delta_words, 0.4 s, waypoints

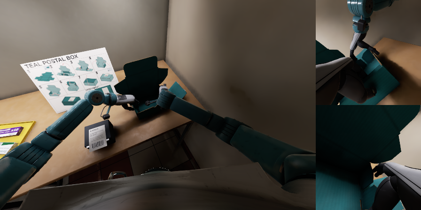R 29 518 430, 1 98 21, 6 -21 98, 96, tips 15 -24 116, 21 122 113, 4 119 117. L -139 516 355, 21 97 11, -85 24 -47, 3, tips 16 -37 123, 15 -65 124, 7 -45 63. Base. Head -6 54. Camera 1416, 0 81 59, 100 0 0

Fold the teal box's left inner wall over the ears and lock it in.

R right 1 down 4 tipnear 1t500499500i501496502m500500500 L down 4 away 1 close 3t500497499i500502500m500500499
